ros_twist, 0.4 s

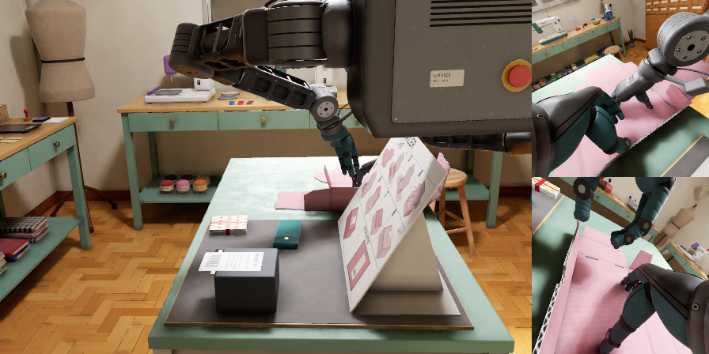R 556 -9 834, 3 3 -100, 62 79 4, 96, tips 15 -15 122, 21 105 124, 5 97 124, -13 105 122. L 491 63 932, -23 -23 -95, -93 33 15, 36, tips 15 -21 124, 21 -72 125, 4 -73 125, -12 -72 121. Base. Camera -870 338 1362, 95 -3 -31, -4 -100 -3

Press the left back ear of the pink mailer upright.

right_twist: {linear: {x: 0.000, y: 0.000, z: 0.000}, angular: {x: 0.00, y: 0.00, z: 0.00}}
right_gripper: {position: 0.096}
right_thumb: {thumb_x: -0.003, thumb_y: 0.007, thumb_z: 0.002}
right_index: {index_x: -0.003, index_y: -0.003, index_z: 0.000}
right_middle: {middle_x: -0.003, middle_y: 0.012, middle_z: -0.002}
right_ring: {ring_x: 0.000, ring_y: 0.000, ring_z: 0.000}
left_twist: {linear: {x: 0.108, y: 0.029, z: 0.007}, angular: {x: 0.12, y: -0.22, z: -0.67}}
left_gripper: {position: 0.036}
left_thumb: {thumb_x: 0.000, thumb_y: 0.000, thumb_z: 0.000}
left_index: {index_x: 0.000, index_y: 0.000, index_z: 0.000}
left_middle: {middle_x: 0.000, middle_y: 0.000, middle_z: 0.000}
left_ring: {ring_x: 0.000, ring_y: 0.000, ring_z: 0.000}
cmd_vel: {linear: {x: 0.000, y: 0.000}, angular: {z: 0.000}}
